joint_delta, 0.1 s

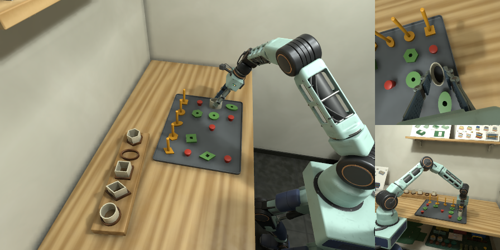R joints 33 48 -34 86 -117 -55 -97, 474 -459 869, 45 3 -89, 4 -100 -1, 37. Torso joints 302. Base. Camera 454 461 1606, 13 -69 -71, -98 -20 1

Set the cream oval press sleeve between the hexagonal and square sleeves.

R490491497505496501508491 B500500500
